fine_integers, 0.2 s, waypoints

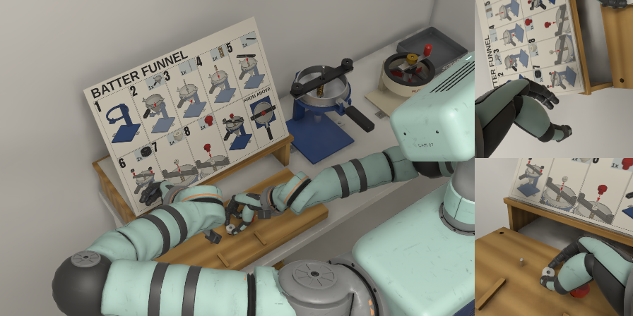R 457 95 51, -1 55 -83, 100 2 0, 7, tips 13 25 104, 13 53 105, 5 37 56. L 485 274 217, 38 60 -71, -85 53 -1, 40, tips 12 -13 104, 18 -66 106, 3 -65 105. Base. Camera -239 542 1230, 55 -37 -75, -57 -82 -1
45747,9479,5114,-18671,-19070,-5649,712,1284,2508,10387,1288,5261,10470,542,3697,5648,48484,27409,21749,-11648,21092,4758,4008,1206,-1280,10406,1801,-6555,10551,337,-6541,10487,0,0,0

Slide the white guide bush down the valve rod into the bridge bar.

47167,5752,9971,-19702,-18235,-5922,0,1292,3201,10195,1402,4576,10256,546,3704,5315,48484,27386,21761,-11648,21088,4758,4045,1217,-1257,10406,1798,-6535,10546,243,-6577,10478,-5,-12,-8
